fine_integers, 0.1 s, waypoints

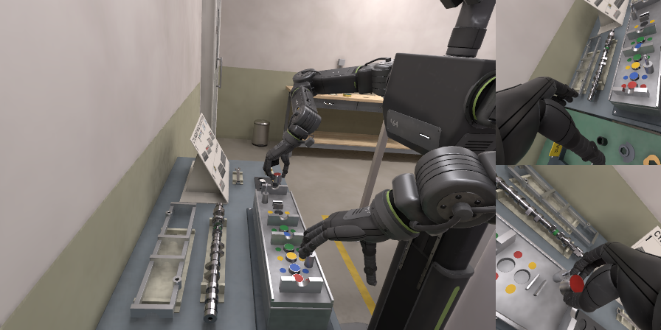R 401 -190 1059, -14 3 -99, 98 -13 -15, 23, tips 13 21 104, 20 55 105, 5 56 105, -8 35 50, -18 34 46. L 453 313 1152, 0 0 -100, -67 74 0, 81, tips 13 10 103, 18 -89 104, 3 -90 105, -11 -90 102, -24 -88 86. Base. Camera 679 625 1454, -19 -90 -40, -98 18 8
40125,-18962,105909,-22728,-19957,1377,2256,1262,2054,10421,2028,5528,10522,525,5613,10521,-845,3527,5010,-1823,3433,4557,45296,31285,115165,-11258,29297,40,8060,1265,1033,10331,1773,-8904,10425,333,-8953,10525,-1054,-9012,10210,-2366,-8787,8574,0,0,0

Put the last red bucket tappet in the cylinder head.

40161,-13687,105892,-22368,-19667,1864,827,1263,2564,10345,1941,5305,10490,520,5290,10406,-890,3479,5053,-1777,3411,4598,45219,31285,115163,-11380,29243,14,8060,1263,1033,10331,1775,-8904,10425,331,-8953,10525,-1056,-9012,10210,-2368,-8787,8575,-45,18,5
